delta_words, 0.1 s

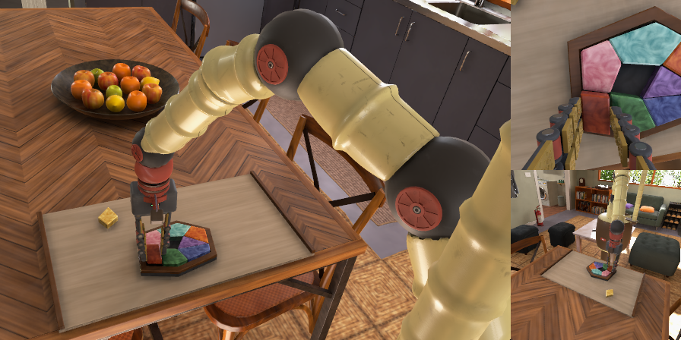R -131 775 733, 0 100 0, 96 0 29, 32. Camera 842, 8 58 81, 99 -13 0

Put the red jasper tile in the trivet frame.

R right 1 down 4 near 1 close 6
